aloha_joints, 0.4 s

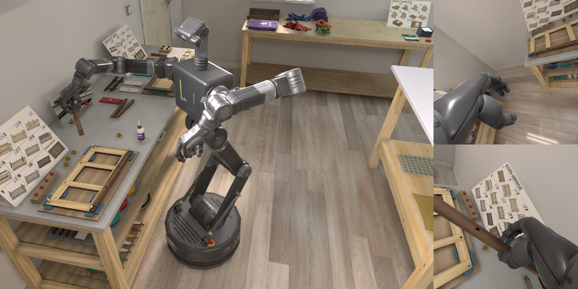R joints 80 58 -61 101 60 -87 47, 528 -326 272, -1 0 -100, 98 -19 -1, 17, tips 15 31 124, 24 63 125, 6 62 125, -10 36 60, -21 41 52. L joints 27 128 -19 118 -49 49 172, 332 395 362, 0 0 -100, -95 30 0, 46, tips 15 -16 124, 24 -77 125, 6 -77 125, -10 -40 66, -22 -39 60. Torso joints 384. Base. Camera 822 1151 1119, -50 -61 -62, -78 62 1
[0.473, 2.234, -0.326, 2.063, -0.863, 0.852, 3.005, 0.48, 0.015, -0.016, 0.124, 0.024, -0.077, 0.125, 0.006, -0.077, 0.125, -0.010, -0.040, 0.066, -0.022, -0.039, 0.060, 1.392, 1.010, -1.062, 1.755, 1.051, -1.518, 0.826, 0.18, 0.015, 0.031, 0.124, 0.024, 0.063, 0.125, 0.006, 0.062, 0.125, -0.010, 0.036, 0.060, -0.021, 0.041, 0.052, 0.384, 0.000, 0.000, 0.000]

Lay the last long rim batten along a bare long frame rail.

[0.474, 2.233, -0.328, 2.063, -0.863, 0.852, 3.004, 0.48, 0.015, -0.016, 0.124, 0.024, -0.076, 0.125, 0.006, -0.077, 0.125, -0.010, -0.040, 0.066, -0.021, -0.039, 0.059, 1.352, 0.746, -1.185, 1.598, 0.802, -1.591, 1.191, 0.02, 0.016, 0.047, 0.119, 0.023, 0.056, 0.122, 0.006, 0.054, 0.121, -0.010, 0.036, 0.060, -0.021, 0.041, 0.052, 0.384, 0.000, 0.000, 0.000]
